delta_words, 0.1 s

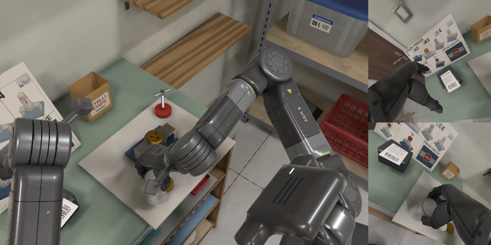R -64 735 441, -1 100 -1, -75 0 66, 45, tips 15 16 124, 24 76 125, 6 76 125, -10 40 60, -21 40 54. L -273 560 336, 0 100 0, 87 0 -49, 96, tips 15 12 123, 21 -106 124, 4 -106 125, -13 -107 122, -28 -104 102. Base. Camera 858, 1 76 65, 100 -2 0

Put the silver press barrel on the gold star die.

R left 1 up 32 away 45 tipnear 1 ccw 6 tipleft 1 close 15t501514498i499492499m500493498r500501498l500500499 L away 1 tipaway 0 B500500500
